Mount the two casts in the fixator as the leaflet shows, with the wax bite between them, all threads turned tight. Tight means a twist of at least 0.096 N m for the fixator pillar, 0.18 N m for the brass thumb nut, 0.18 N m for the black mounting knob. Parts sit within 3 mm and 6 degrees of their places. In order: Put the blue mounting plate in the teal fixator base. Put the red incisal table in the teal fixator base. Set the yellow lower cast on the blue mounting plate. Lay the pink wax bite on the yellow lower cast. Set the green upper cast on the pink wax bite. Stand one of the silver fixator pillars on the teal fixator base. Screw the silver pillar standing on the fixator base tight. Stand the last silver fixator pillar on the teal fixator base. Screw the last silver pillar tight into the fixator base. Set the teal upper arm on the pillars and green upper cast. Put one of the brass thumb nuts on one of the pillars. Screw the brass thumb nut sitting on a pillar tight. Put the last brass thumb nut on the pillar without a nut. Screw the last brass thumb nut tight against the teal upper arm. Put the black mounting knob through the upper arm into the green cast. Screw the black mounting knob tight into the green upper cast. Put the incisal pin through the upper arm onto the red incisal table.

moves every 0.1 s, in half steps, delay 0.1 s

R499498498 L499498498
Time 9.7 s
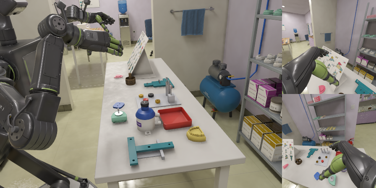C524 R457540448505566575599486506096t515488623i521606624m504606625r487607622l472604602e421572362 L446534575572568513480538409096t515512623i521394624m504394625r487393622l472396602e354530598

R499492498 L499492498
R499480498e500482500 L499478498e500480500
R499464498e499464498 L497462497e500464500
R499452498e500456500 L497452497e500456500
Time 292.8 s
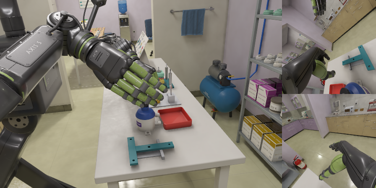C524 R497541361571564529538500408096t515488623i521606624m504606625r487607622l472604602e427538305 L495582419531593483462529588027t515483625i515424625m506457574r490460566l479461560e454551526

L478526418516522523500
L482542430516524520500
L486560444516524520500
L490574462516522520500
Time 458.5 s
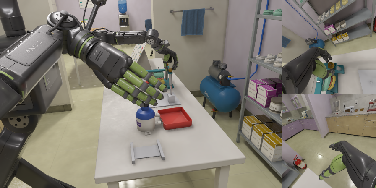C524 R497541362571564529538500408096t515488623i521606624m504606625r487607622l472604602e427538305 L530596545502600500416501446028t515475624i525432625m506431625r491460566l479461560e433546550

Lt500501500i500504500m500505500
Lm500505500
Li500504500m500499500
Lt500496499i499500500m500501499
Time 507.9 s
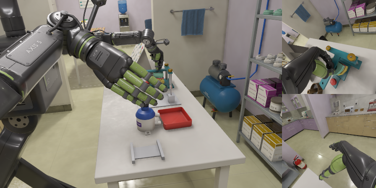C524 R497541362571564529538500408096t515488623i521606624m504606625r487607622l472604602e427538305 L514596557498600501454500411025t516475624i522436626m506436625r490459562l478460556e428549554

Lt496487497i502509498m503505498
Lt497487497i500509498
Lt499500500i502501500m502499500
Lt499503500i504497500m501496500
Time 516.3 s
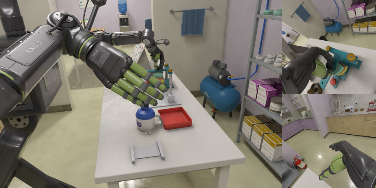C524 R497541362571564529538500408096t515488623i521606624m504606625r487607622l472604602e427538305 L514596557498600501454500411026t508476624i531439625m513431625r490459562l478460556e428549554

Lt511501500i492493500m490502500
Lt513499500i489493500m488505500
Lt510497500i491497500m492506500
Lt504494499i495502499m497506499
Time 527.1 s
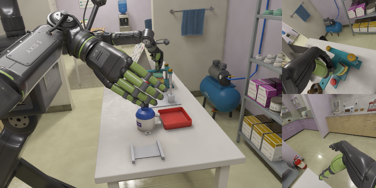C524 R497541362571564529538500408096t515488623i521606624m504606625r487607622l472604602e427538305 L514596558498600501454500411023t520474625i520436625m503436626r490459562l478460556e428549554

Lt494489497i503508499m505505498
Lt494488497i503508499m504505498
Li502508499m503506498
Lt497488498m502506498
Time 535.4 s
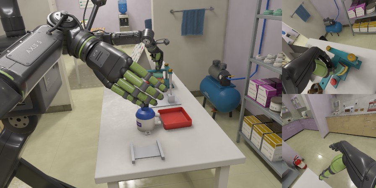C524 R497541362571564529538500408096t515488623i521606624m504606625r487607622l472604602e427538305 L514596558498600501454500411023t521473625i518435625m500437625r490460566l479461560e428549554

Lt494491498i503508498m504504498
Lt493490497i503508498m505504498
Lt493490497i503509498m505505498
Lt494489497i503509498m505505498
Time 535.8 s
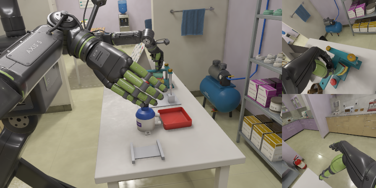C524 R497541362571564529538500408096t515488623i521606624m504606625r487607622l472604602e427538305 L514596557498600501454500411024t516474625i522437625m505434626r490460566l479461560e428549554

Lt495488498i502509499m504506498
Lt496488498m502506498
Lt498501500i502501500m502500500
Lt499504500i504498500m501497500
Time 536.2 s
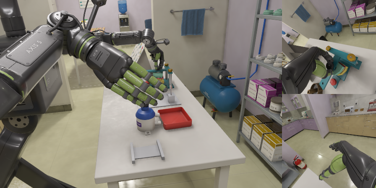C524 R497541362571564529538500408096t515488623i521606624m504606625r487607622l472604602e427538305 L514596557498600501454500411022t509475625i527441626m512433626r490460566l479461560e428549554

Lt499505500i505497500m501496500
Lt502504500i502495500m498497500
Lt508502500i496493500m493499500
Lt512499500i491492500m488502500
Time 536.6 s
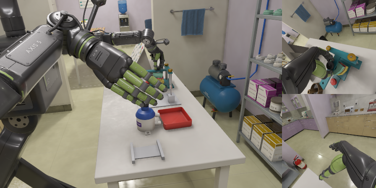C524 R496541362571564529538500408096t515488623i521606624m504606625r487607622l472604602e427538305 L514596558498600501454500411031t508479625i531438626m512429626r490460566l479461560e428549554

Lt513498500i489494500m488504500
Lt507495499i492498499m493505499
Lt501491498i496504499m499507498
Lt497487498i498508499m503509498
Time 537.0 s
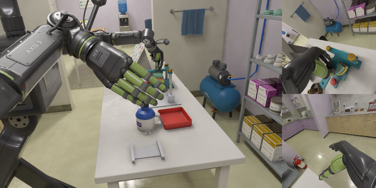C524 R497541362571564529538500408096t515488623i521606624m504606625r487607622l472604602e427538305 L514596558498600501454500411031t523478625i520430625m499433626r490460566l479461560e428549554

Lt497488498i499509499m503508498
Lt495492499i500508499m503505499
Lt494492498i501508498m503505498
Lt493492498i503508498m504504498
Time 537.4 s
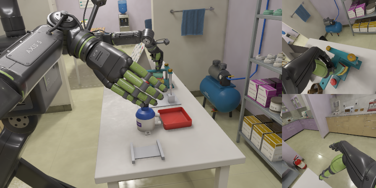C524 R497541362571564529538500408096t515488623i521606624m504606625r487607622l472604602e427538305 L514596558498600501454500411022t521473624i518434625m501437625r490460566l479461560e428549554

Lt493491498i503509498m505504498
Lt493490498i504509499m505504498
Lt493489498i503509499m505505498
Li502510498m504505498
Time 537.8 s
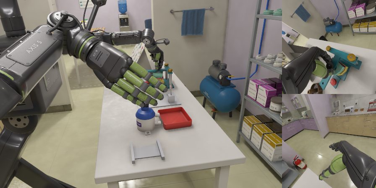C524 R497541362571564529538500408096t515488623i521606624m504606625r487607622l472604602e427538305 L514596557498600501454500411024t515475625i522437625m506434626r490460566l479461560e428549554

Lt496488497i501509498m503506498
Li500508498
Lt499502500i504499500m501498500
Lt499505500i505497500m501495500
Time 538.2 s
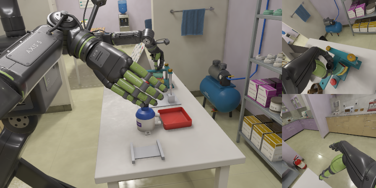C524 R497541362571564529538500408096t515488623i521606624m504606625r487607622l472604602e427538305 L514596557498600501454500411022t508475624i527441625m512433626r490460566l479461560e428549554

Lt501505500i503496500m499496500
Lt505504500i498494500m495498500
Lt511501500i492493500m490501500
Lt513498500i489493500m488504500
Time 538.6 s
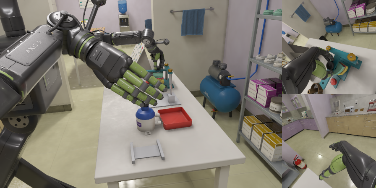C524 R496541362571564529538500408096t515488623i521606624m504606625r487607622l472604602e427538305 L514596558498600501454500411032t510480625i530437625m511429626r490460566l479461560e428549554

Lt510496500i491496500m491505500
Lt504493499i495501499m497506499
Lt499489498i498507499m501508498
Lt496487498i499510499m503509498
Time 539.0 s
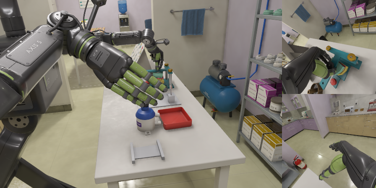C524 R497541362571564529538500408096t515488623i521606624m504606625r487607622l472604602e427538305 L514596558498600501454500411029t523476624i519431625m499434626r490460566l479461560e428549554

Lt494491499m503506499
Li501508498m503505498
Lt494491498i502508498m503505498
Lt493491497i503508498m504505497
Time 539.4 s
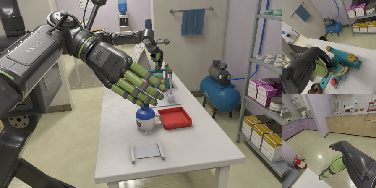C524 R497541362571564529538500408096t515488623i521606624m504606625r487607622l472604602e427538305 L514596558498600501454500411023t520474625i518435625m501436626r490460566l479461560e428549554

Lt493490497i503508498m505505497
Lt493489497i504509498m505505497
Lt494488498i503509499m505506498
Lt495488498i502509499m504506498
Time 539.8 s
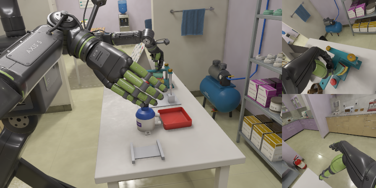C524 R497541362571564529538500408096t515488623i521606624m504606625r487607622l472604602e427538305 L514596557498600501454500411024t514475624i523438625m507433625r490460566l479461560e428549554

Lt497488497i500508498
Lt498501500i503500500m501500500
Lt499504500i504497500m501497500
Lt500505500i504496500m500496499
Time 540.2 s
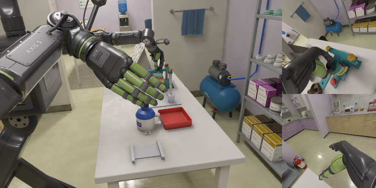C524 R497541361571564529538500408096t515488623i521606624m504606625r487607622l472604602e427538305 L514596557498600501454500411023t508475624i528442625m513433626r490460566l479461560e428549554

Lt503504500i500495500m497497499
Lt509502500i495493500m492500500
Lt513499500i490492500m488503500
Lt512498500i490494500m489504500
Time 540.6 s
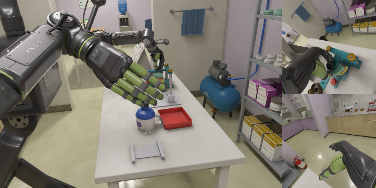C524 R497541362571564529538500408096t515488623i521606624m504606625r487607622l472604602e427538305 L514596558498600501454500411033t512480625i529436625m509429625r490460566l479461560e428549554

Lt506495500i493499500m494505500
Lt500490499i497505499m500507499
Lt497487498i498509499m503509498
Lt494490498i500509499
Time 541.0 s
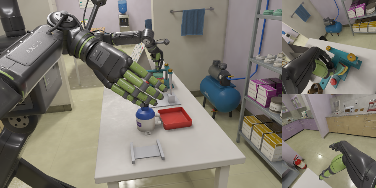C524 R497541362571564529538500408096t515488623i521606624m504606625r487607622l472604602e427538305 L514596558498600501454500411026t522475625i518432625m499435625r490460566l479461560e428549554

Lm503505499
Lt494492498i502508498
Lt494491498i502508498m504504498
Lt494491497i503508498m505504498
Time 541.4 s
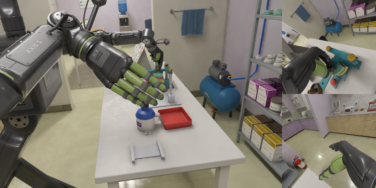C524 R497541362571564529538500408096t515488623i521606624m504606625r487607622l472604602e427538305 L514596558498600501454500411023t519474625i519435625m502436626r490460566l479461560e428549554

Lt493490497i503509498m505504498
Lt494489497i503509498m505505498
Lt494488498i502509499m504505498
Li501509499m503506498
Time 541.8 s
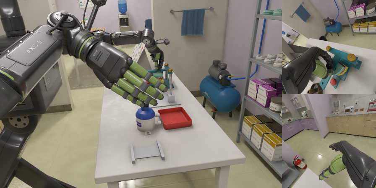C524 R497541362571564529538500408096t515488623i521606624m504606625r487607622l472604602e427538305 L514596557498600501454500411024t513475624i524438625m508434626r490460566l479461560e428549554

Lt498500500i503502500m502500500
Lt499503500i504499500m502497500
Lt499505500i505497500m501496500
Lt501504500i502496500m499497500
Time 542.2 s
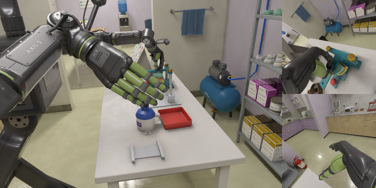C524 R497541362571564529538500408096t515488623i521606624m504606625r487607622l472604602e427538305 L514596557498600501454500411025t509476625i529441626m513432626r490460566l479461560e428549554

Lt506503500i497494500m493499500
Lt512500500i491493500m489501500
Lt513498500i489493500m488504500
Lt509496499i492497499m492505499
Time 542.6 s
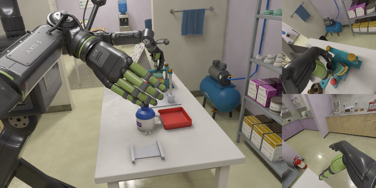C524 R497541362571564529538500408096t515488623i521606624m504606625r487607622l472604602e427538305 L514596558498600501454500411033t515480625i527434626m506429626r490460566l479461560e428549554

Lt502492499i495503499m498506499
Lt498488498i498508499m502508498
Lt496487498i499509499m503509498
Lt494492499i500508499m503506499
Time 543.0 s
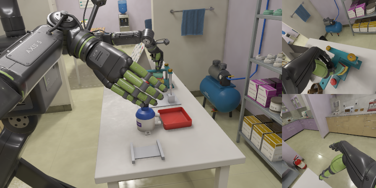C524 R497541362571564529538500408096t515488623i521606624m504606625r487607622l472604602e427538305 L514596558498600501454500411024t522473624i518433625m500436625r490460566l479461560e428549554

Li501508498
Lt494492498i502508498m504504498
Lt494491497i503508498m504504497
Lt493490497i504509498m505504497
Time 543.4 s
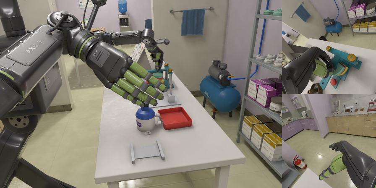C524 R497541362571564529538500408096t515488623i521606624m504606625r487607622l472604602e427538305 L514596558498600501454500411023t519474625i519435625m502436626r490460566l479461560e428549554

Lt493489497i503509498m505505498
Lt494489497i503509498m505505498
Lt495488497i501509498
Lt497488498i500508499
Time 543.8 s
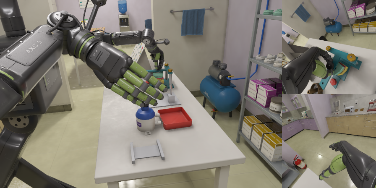C524 R497541362571564529538500408096t515488623i521606624m504606625r487607622l472604602e427538305 L514596557498600501454500411024t512475624i525439625m510433625r490460566l479461560e428549554

Lt498502500i503500500m501499500
Lt499505500i505497500m501496500
Lt500505500
Lt504503500i499495500m496498500
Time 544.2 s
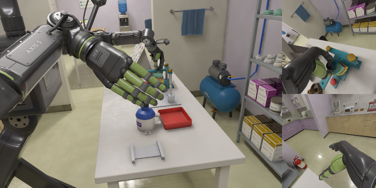C524 R497541362571564529538500408096t515488623i521606624m504606625r487607622l472604602e427538305 L514596557498600501454500411026t508477624i529440625m512431625r490460566l479461560e428549554

Lt510501500i493493500m491500500
Lt513499500i490492500m488503500
Lt511497500i491495500m490505500
Lt505494500i494500500m496506500
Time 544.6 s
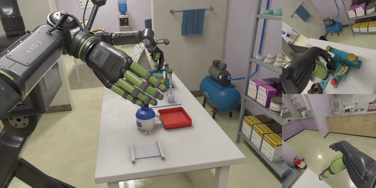C524 R497541362571564529538500408096t515488623i521606624m504606625r487607622l472604602e427538305 L514596558498600501454500411034t517480624i524432625m504430626r490460566l479461560e428549554

Lt500489499i497506500m501508499
Lt497487498i498510499m503509498
Lt494491498i499509498
Li501508498m503506498
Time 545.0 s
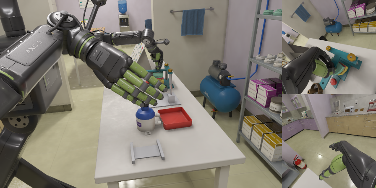C524 R497541362571564529538500408096t515488623i521606624m504606625r487607622l472604602e427538305 L514596558498600501454500411023t522473624i518434626m500436626r490460566l479461560e428549554

Lt494491498m503505498
Lt494491498i503508499m504505498
Lt493490498i503508499m505504498
Lt493489497i504509498m505505497
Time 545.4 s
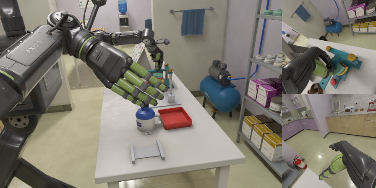C524 R497541362571564529538500408096t515488623i521606624m504606625r487607622l472604602e427538305 L514596558498600501454500411024t518474625i520436625m503435626r490460566l479461560e428549554

Lt493489497i503509498m505505497
Lt495488497i502509498m504506497
Lt496488497i501508498m502506498
Lt498501500i503501500m502500500
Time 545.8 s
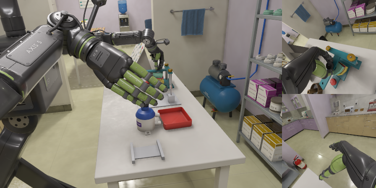C524 R497541362571564529538500408096t515488623i521606624m504606625r487607622l472604602e427538305 L514596557498600501454500411023t510475624i526440625m511433626r490460566l479461560e428549554

Lt499504500i504498500m501497500
Lt500505500i504496500m501496499
Lt502504500i501495500m498497499
Lt508502500i496493500m493499500
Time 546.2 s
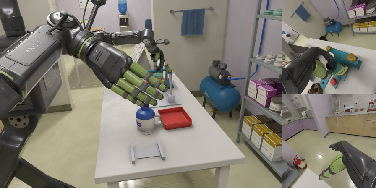C524 R497541362571564529538500408096t515488623i521606624m504606625r487607622l472604602e427538305 L514596558498600501454500411028t508478624i531440625m513430625r490460566l479461560e428549554

Lt512500500i491492500m488502500
Lt513498500i489494500m488504500
Lt507496500i492498500m493505500
Lt501491499i496504499m499507499
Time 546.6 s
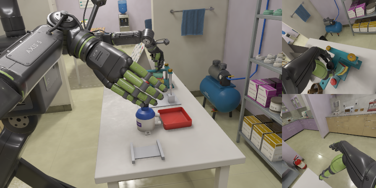C524 R497541362571564529538500408096t515488623i521606624m504606625r487607622l472604602e427538305 L514596558498600501454500411034t520479624i522431625m501431625r490460566l479461560e428549554

Lt497487498i498509499m503509498
Lt497487498i499509499m503509498
Lt495492499i500508499m503506499
Lt494492499i502508499m503505499
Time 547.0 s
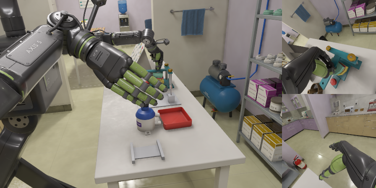C524 R497541362571564529538500408096t515488623i521606624m504606625r487607622l472604602e427538305 L514596558498600501454500411022t521473624i517434625m500437625r490460566l479461560e428549554

Lt493492498i503508498m504504498
Lt493491497i503508498m504504498
Lt493490497i503509498m505504498
Lt494489497i503509498m505505498
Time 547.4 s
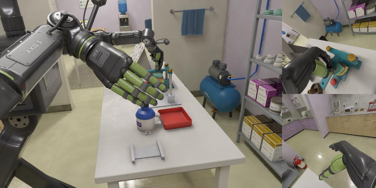C524 R497541362571564529538500408096t515488623i521606624m504606625r487607622l472604602e427538305 L514596558498600501454500411024t517474625i521436625m504435626r490460566l479461560e428549554

Lt494489498i503509499m505505498
Lt496488498i501509498
Lt497488498i500508498
Lt499502500i503499500m501498500
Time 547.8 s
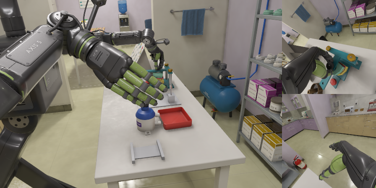C524 R497541362571564529538500408096t515488623i521606624m504606625r487607622l472604602e427538305 L514596557498600501454500411023t509475625i527441625m512433626r490460566l479461560e428549554

Lt499505500i505497500m501495500
Lt501505500i503496500m500496500
Lt505504500i498494500m495498500
Lt511501500i492493500m490501500
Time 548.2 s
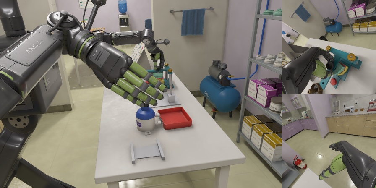C524 R497541362571564529538500408096t515488623i521606624m504606625r487607622l472604602e427538305 L514596557498600501454500411030t508479625i531439625m513429626r490460566l479461560e428549554

Lt513498500i489493500m488504500
Lt510496500i491496500m491505500
Lt504493499i495501500m497506499
Lt499489498i498507499m501508498
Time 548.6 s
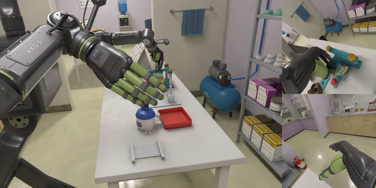C524 R497541362571564529538500408096t515488623i521606624m504606625r487607622l472604602e427538305 L514596558498600501454500411032t522478625i520431625m500432626r490460566l479461560e428549554

Lt496487498i499510499m503509498
Lt494491499m503506499
Li501508498
Lt494492498i502508498m503505498
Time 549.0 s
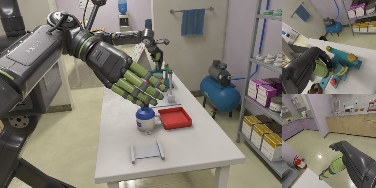C524 R497541362571564529538500408096t515488623i521606624m504606625r487607622l472604602e427538305 L514596558498600501454500411023t521473625i518434626m501436626r490460566l479461560e428549554

Lt493491497i503508498m504505497
Lt493490497i504509498m505505497
Lt493490497i504509498m505505497
Lt494489497i503509498m505505498
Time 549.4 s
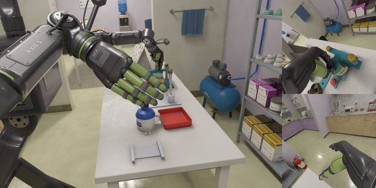C524 R497541362571564529538500408096t515488623i521606624m504606625r487607622l472604602e427538305 L514596558498600501454500411024t516475625i522437625m505434626r490460566l479461560e428549554

Lt495488497i501509498m504506498
Li500508498
Lt498501500i503500500m502500500
Lt499504501i505497501m501497500
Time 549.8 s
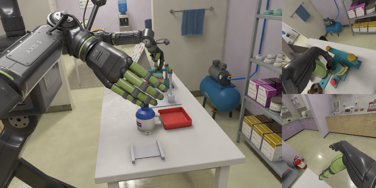C524 R497541362571564529538500408096t515488623i521606624m504606625r487607622l472604602e427538305 L514596557498600501454500411023t509475624i527441625m512433626r490460566l479461560e428549554

Lt499504500m500496499
Lt503503500i500495500m497497499
Lt509502500i494493500m491500500
Lt513500500i490492500m488503501
